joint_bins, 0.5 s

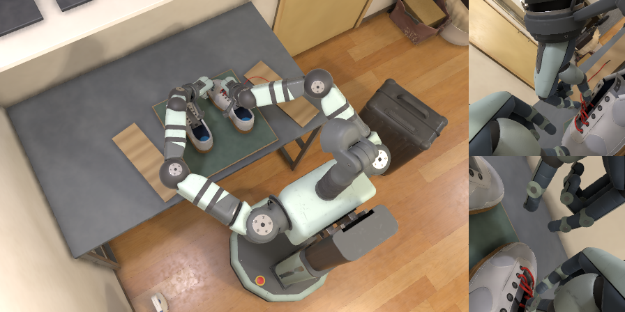R joints 119 -7 55 80 64 9 -13, 587 -6 884, 9 -24 -97, 99 8 7, 1, tips 13 29 105, 13 50 105, 6 36 62, -8 34 55. L joints 99 34 80 73 35 -32 -102, 608 72 920, 7 -28 -96, -33 90 -29, 9, tips 12 -24 105, 13 -55 106, 5 -36 62, -8 -34 55. Torso joints 640. Base. Camera -35 455 2260, 26 -23 -94, -52 -85 6

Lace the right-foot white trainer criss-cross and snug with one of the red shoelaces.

127 111 120 121 136 126 119 4 128 128 128 128 128 128 128 128 128 128 128 128 128 128 128 128 128 128 128 29 128 128 128 128 128 128 128 128 128 128 128 128 128 128 128 128
